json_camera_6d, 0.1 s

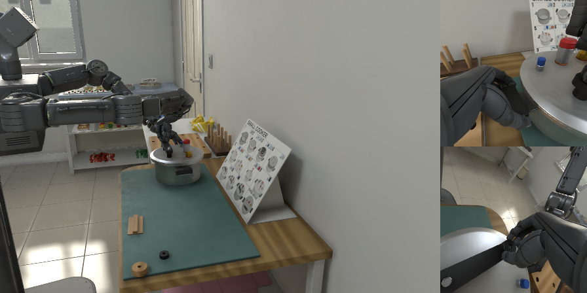R -229 -31 1475, 0 94 33, -78 -21 59, 20, tips 13 23 104, 20 54 105, 5 55 105, -8 34 53, -17 33 47. L -214 9 1585, 18 93 -33, -96 9 -26, 60, tips 13 -3 105, 18 -76 105, 4 -76 106, -11 -76 102, -23 -77 91. Base. Camera 624, 0 -94 -33
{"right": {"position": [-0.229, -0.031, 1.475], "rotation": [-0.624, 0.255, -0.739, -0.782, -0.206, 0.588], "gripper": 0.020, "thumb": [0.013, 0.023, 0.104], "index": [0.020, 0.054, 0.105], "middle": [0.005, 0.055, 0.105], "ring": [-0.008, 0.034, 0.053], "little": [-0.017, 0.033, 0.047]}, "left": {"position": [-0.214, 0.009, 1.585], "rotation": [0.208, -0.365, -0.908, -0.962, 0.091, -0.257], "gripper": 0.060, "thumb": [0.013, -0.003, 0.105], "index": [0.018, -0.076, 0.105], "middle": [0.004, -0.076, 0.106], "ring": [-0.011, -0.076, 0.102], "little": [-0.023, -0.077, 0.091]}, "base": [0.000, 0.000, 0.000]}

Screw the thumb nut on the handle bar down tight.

{"right": {"position": [-0.231, -0.033, 1.474], "rotation": [-0.844, 0.173, -0.508, -0.536, -0.279, 0.797], "gripper": 0.005, "thumb": [0.015, 0.040, 0.098], "index": [0.018, 0.043, 0.101], "middle": [0.004, 0.047, 0.101], "ring": [-0.009, 0.034, 0.051], "little": [-0.017, 0.033, 0.045]}, "left": {"position": [-0.214, 0.009, 1.585], "rotation": [0.208, -0.364, -0.908, -0.962, 0.089, -0.257], "gripper": 0.045, "thumb": [0.013, -0.008, 0.105], "index": [0.017, -0.072, 0.106], "middle": [0.003, -0.074, 0.105], "ring": [-0.010, -0.077, 0.102], "little": [-0.023, -0.078, 0.091]}, "base": [0.000, 0.000, 0.000]}
